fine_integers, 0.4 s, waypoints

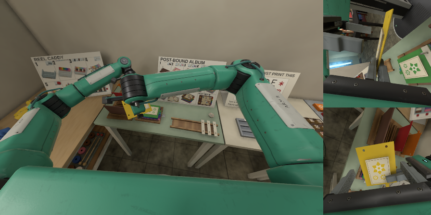R 462 153 1002, 44 25 -86, 75 43 51, 110. L 528 131 981, -69 -53 -49, 44 24 -87, 5. Camera 133 6 1392, 64 4 -77, 6 -100 0
46162,15251,100157,14065,24188,6558,11000,52783,13083,98144,-11476,-21192,12793,487

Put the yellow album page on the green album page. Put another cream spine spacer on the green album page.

47843,16279,97216,14066,24191,6559,11000,52741,12967,98230,-11474,-21192,12789,0
